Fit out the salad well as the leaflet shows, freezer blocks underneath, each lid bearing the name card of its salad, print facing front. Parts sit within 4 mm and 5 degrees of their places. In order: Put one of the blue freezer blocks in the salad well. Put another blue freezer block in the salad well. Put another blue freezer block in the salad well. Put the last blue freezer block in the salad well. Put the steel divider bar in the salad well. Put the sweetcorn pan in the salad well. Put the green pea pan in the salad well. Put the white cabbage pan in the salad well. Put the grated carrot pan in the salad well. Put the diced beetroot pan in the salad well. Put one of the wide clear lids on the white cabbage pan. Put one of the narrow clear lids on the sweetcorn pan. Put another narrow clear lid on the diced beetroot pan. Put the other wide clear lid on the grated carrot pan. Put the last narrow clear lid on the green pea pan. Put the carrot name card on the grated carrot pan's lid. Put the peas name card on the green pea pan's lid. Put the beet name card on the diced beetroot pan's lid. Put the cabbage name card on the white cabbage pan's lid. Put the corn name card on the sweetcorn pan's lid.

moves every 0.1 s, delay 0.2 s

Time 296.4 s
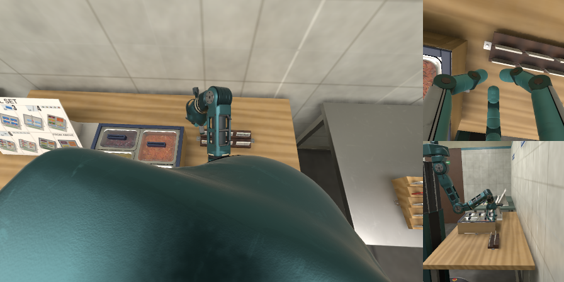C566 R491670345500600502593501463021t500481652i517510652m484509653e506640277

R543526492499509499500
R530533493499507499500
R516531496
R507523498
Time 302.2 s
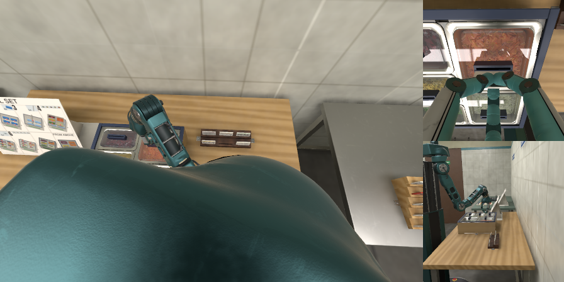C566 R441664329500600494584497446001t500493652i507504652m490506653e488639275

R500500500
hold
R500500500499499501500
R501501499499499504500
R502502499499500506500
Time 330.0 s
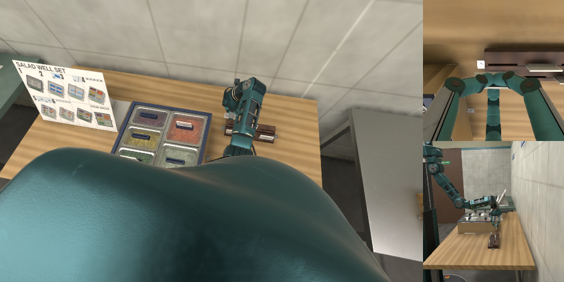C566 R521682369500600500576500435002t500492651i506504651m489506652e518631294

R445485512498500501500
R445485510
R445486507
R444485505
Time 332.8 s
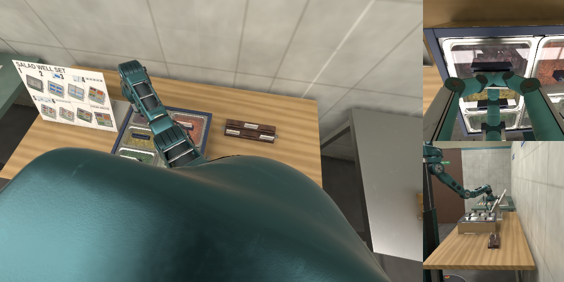C566 R428666365505600493575491434002t500492651i506504651m489506652e473618302

R499502501
R499503500500500501500
R501504499501500505500
R503504499502500507500
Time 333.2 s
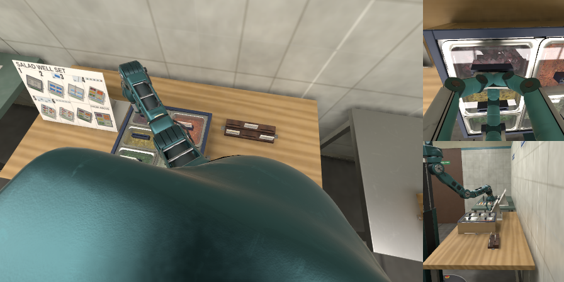C566 R428667365505600493575491434002t500492651i506504651m489506652e472617302

R504505499501500506500
R502505500
R500504500
hold
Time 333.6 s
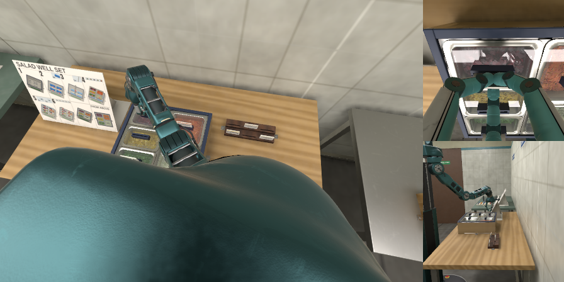C566 R429669365498600494575498434002t500492651i506504651m489506652e476621300

hold
hold
hold
hold
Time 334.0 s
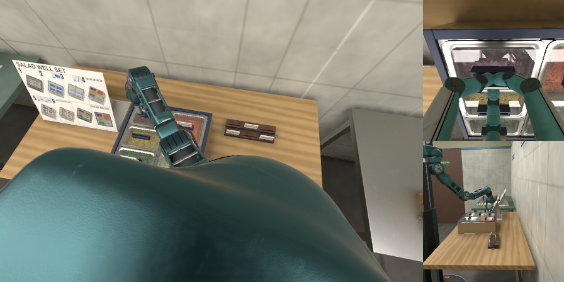C566 R429670365498600494575498434002t500492651i506504651m489506652e476621300

R501499500
hold
hold
hold
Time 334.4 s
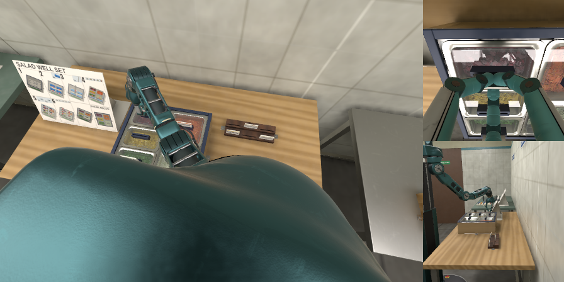C566 R429670365497600494575498434002t500492651i506504651m489506652e476621300

Rt500504497i493496495m510494494
Rt500498499i500500498m504498497
Rt500491501i507504501m497502500
Rt500489502i510506502m494503501
Rt500489502i510506502m494504501
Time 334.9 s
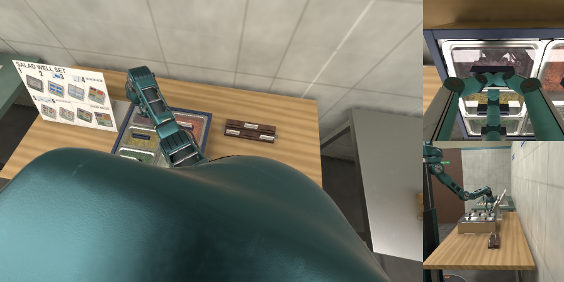C566 R429670365497600494575498434002t500492651i507504651m489506652e476621300

Rt500495501
Rt500499500i502501500m498501500
hold
R500494500
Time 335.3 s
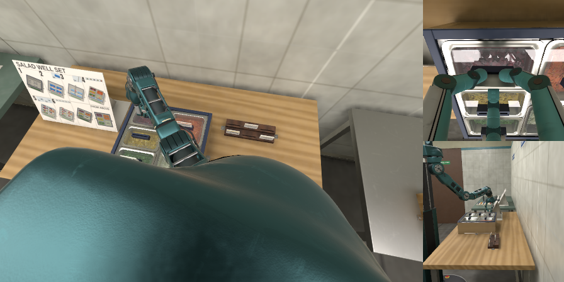C566 R429670365498600494575498434023t500480653i517510652m483510653e476621300

R500484500
R509479505
R526483512501500500500
R542491519
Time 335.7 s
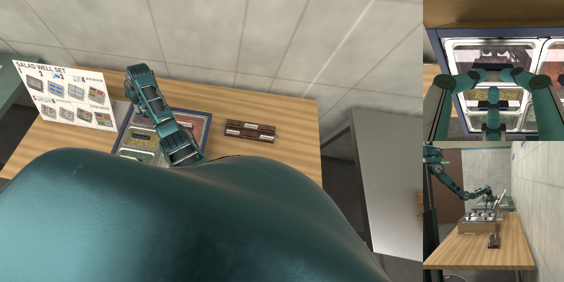C566 R429666365497600494575498434023t500480653i517510652m483510653e476621300

R551500521
R555505520500500499500
R556507517
R556506514
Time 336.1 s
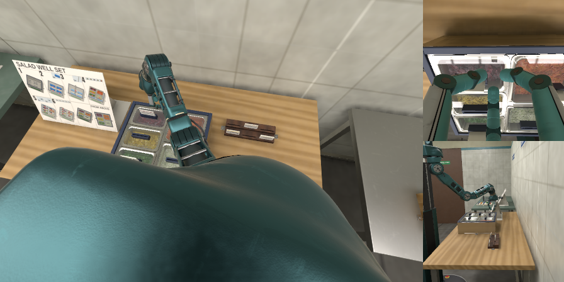C566 R446663372497600495575499434023t500480653i517510652m483510653e483621303

R557507512501500500500
R558507509
R558507507
R558506504501499499500
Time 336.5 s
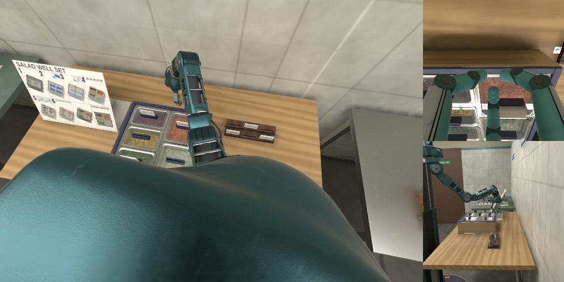C566 R469666378498600496575499434023t500480653i517510652m483510653e494622305

R558507501
R558507498
R558507496
R557506493
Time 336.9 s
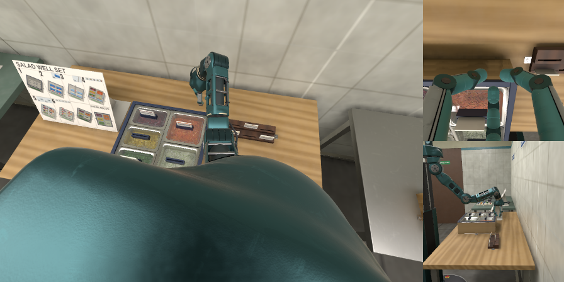C566 R493669379499600497576499435023t500480653i517510652m483510653e505624305

R557506490501500499500
R557507487
R556507484
R555507482
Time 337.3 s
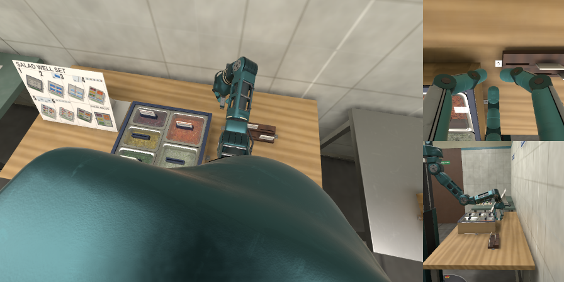C566 R516671376499600498576500435023t500480653i517510652m483510653e516625303

R554507479
R553507476501500500500
R552507473
R550507471
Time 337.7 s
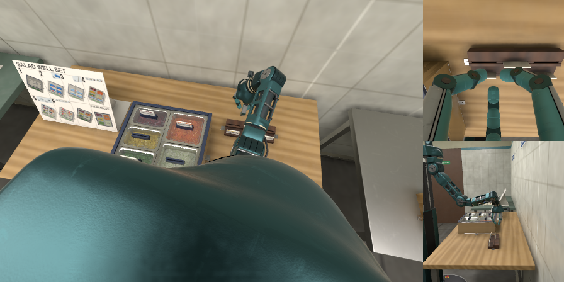C566 R539674368499600498576500435023t500480653i517510652m483510653e526626298

R549508469500500499500
R543513469
R536520472500500499500
R525523479
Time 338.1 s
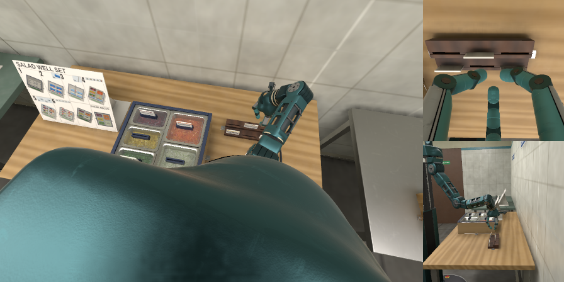C566 R559678356499600500576501435023t500480653i517510652m483510653e535627292

R514522488
R505516495
hold
hold
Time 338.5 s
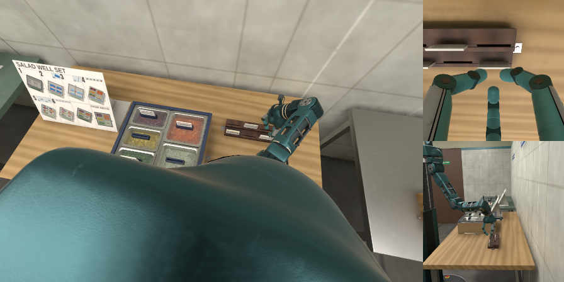C566 R568686349499600500576500435023t500480653i517510652m483510653e539628287

R500500500
R500500500
R500505500
R500513500
R500522500
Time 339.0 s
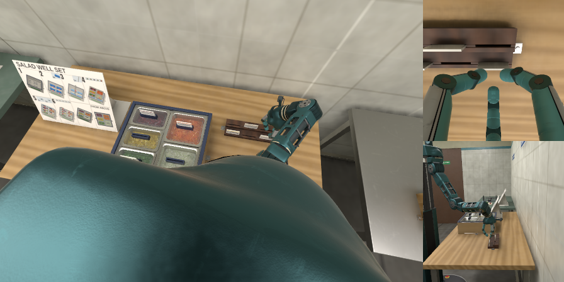C566 R568687349500600500576500435023t500480653i517510652m483510653e539628287

R500527500
R500527500
R500520500
R500512500
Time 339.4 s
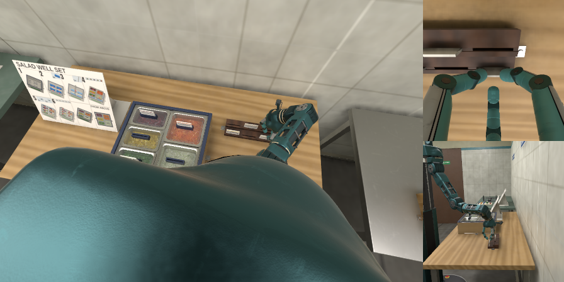C566 R568695348500600500576500435023t500480653i517510652m483510653e539628288

hold
hold
hold
Rt500505500i496498500m505497500
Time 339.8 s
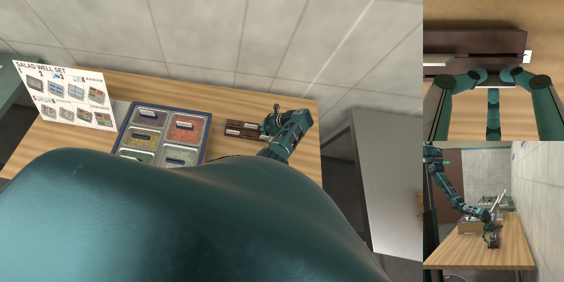C566 R568701348500600500576500435023t500480653i517510652m483510653e540627288

hold
Rt500505500i496498500m505497500
Rt500505500i496497500m505497500
Rt500505500i496498500m505497500
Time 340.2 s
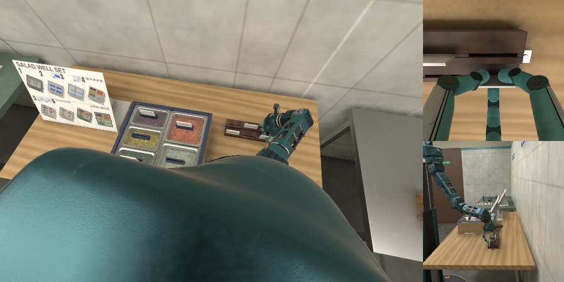C566 R568701348500600500576500435015t500485653i514508652m487508653e540627288

Rt500505500i496497500m505497500
Rt500500499i495497500m501499499
Ri495497500
Rt500499499i494497499
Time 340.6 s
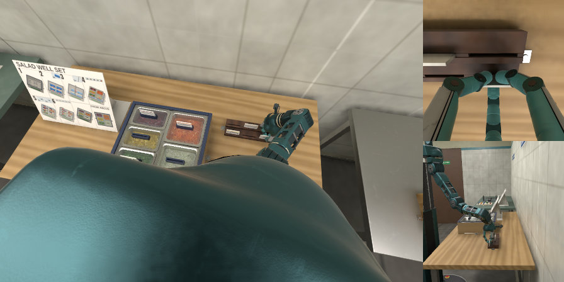C566 R568701348500600500576500435007t500489653i511506653m489506654e540627288

Rt500502500i497498498m505497498
Rt500506498i494496495m510494495
Rt500509497i490494493m514492493
Rt500508496i489494493m514492492
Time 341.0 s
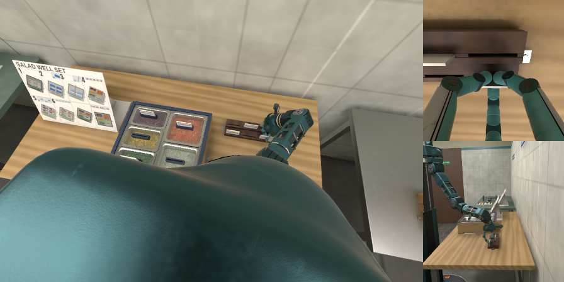C566 R568701348500600500576500435005t500489652i508504653m489506653e540627288

hold
hold
hold
R500496501
R500490501
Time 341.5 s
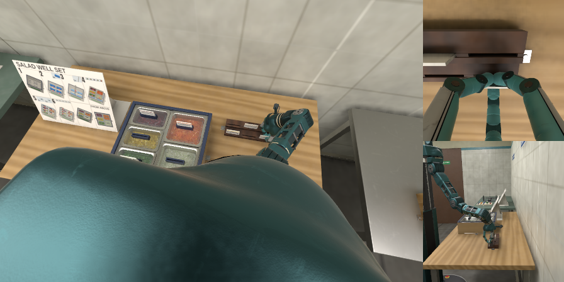C566 R568701348500600500576500435002t500492651i507504652m490506653e540627288

R498479501
R496468501
R488461502
R476460504
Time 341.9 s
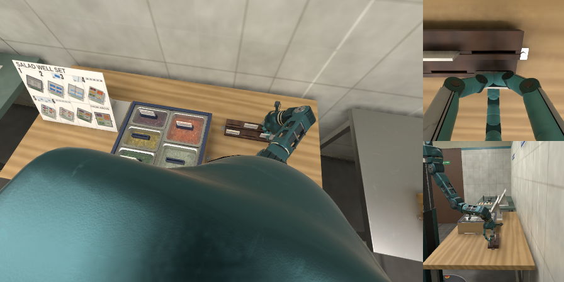C566 R568695349500600500576500435002t500492651i506504652m490506653e539628288

R464464506
R455471506499499500500
R450479505
R447485503
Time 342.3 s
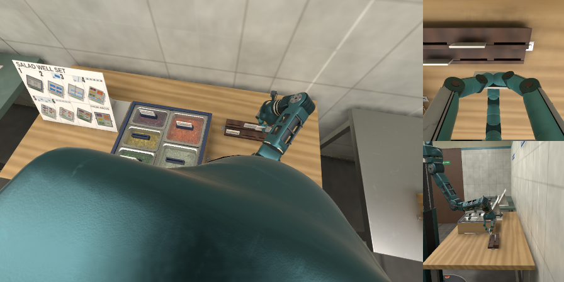C566 R557680351500600500576500435002t500492651i506504652m490506653e534631286

R447489499499500501500
R446491496499499501500
R447491493499499501500
R447491491
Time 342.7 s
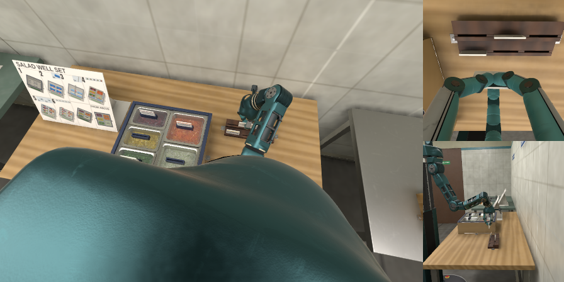C566 R536674351500600499577499436002t500492651i506504652m490506653e524635284

R448491487499500501500
R449492484
R451491481499499501500
R452491478499499501500
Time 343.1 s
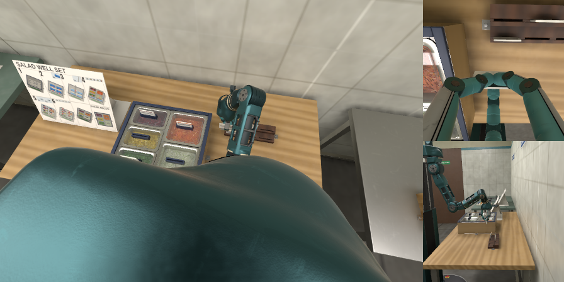C566 R514670347500600498577499436002t500492651i506504652m490506653e514639279

R455491475
R460492475498500501500
R468493478
R479495484499499500500
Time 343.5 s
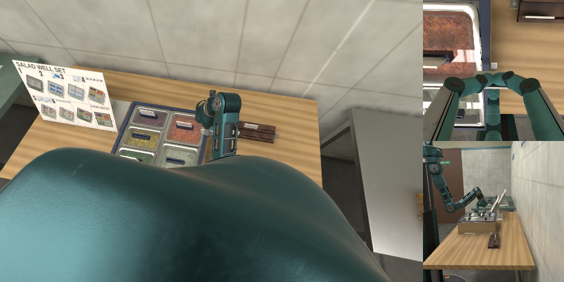C566 R495666337500600497578498437002t500492651i506504652m490506653e507642272

R488497490
hold
hold
hold
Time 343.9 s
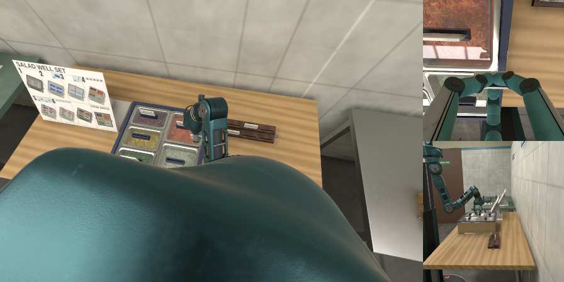C566 R487664332500600496578498438002t500492651i506504652m490506653e505643268

hold
B499500500
B490500497
B475500491
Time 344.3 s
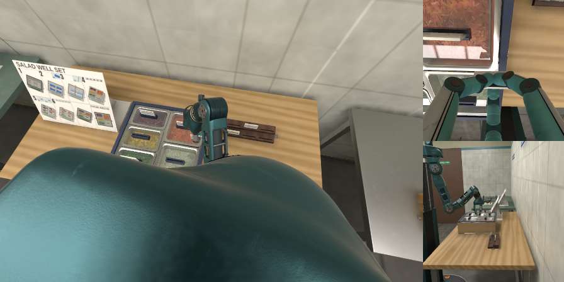C566 R487664332500600496578498438002t500492651i506504652m490506653e504643268

B462501486
B458501484
B465501487
B480500494
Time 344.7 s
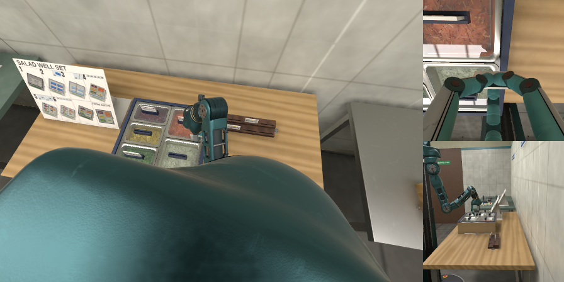C566 R487665331499600495578498438002t500492651i506504652m490506653e505643269

hold
hold
hold
hold
